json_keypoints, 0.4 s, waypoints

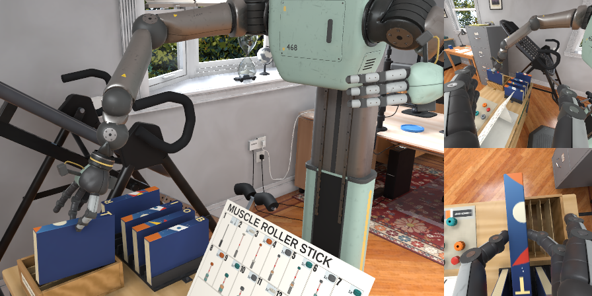R 732 -261 964, 47 -9 -88, -15 -99 1, 23, tips 0 -21 144, 23 80 145, 0 19 146, -23 84 143. L 354 269 1318, 25 -95 -16, -97 -25 -5, 126, tips 0 76 145, 23 -74 147, 0 -74 147, -23 -74 147. Base. Camera 1181 652 1485, -69 -65 -33, -68 73 0
{"right": {"points": [676.0, -250.3, 1069.5, 735.6, -239.4, 963.7, 729.2, -281.7, 964.4], "thumb": [0.0, -21.1, 144.1], "index": [23.0, 79.7, 144.9], "middle": [0.0, 19.4, 146.0], "ring": [-23.0, 84.1, 143.1]}, "left": {"points": [323.3, 383.3, 1336.7, 282.9, 250.6, 1314.2, 424.3, 286.9, 1321.1], "thumb": [0.0, 75.8, 144.9], "index": [23.0, -74.1, 146.5], "middle": [0.0, -74.1, 146.5], "ring": [-23.0, -74.1, 146.5]}, "base": [0.0, 0.0, 0.000]}

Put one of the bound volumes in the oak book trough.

{"right": {"points": [670.1, -245.9, 1061.8, 728.9, -242.3, 956.2, 724.6, -270.2, 956.7], "thumb": [0.0, 10.3, 128.5], "index": [23.0, 79.4, 145.0], "middle": [0.0, -25.7, 117.0], "ring": [-23.0, 88.0, 139.9]}, "left": {"points": [322.9, 383.5, 1336.8, 282.5, 250.9, 1314.1, 423.9, 287.1, 1321.2]}}
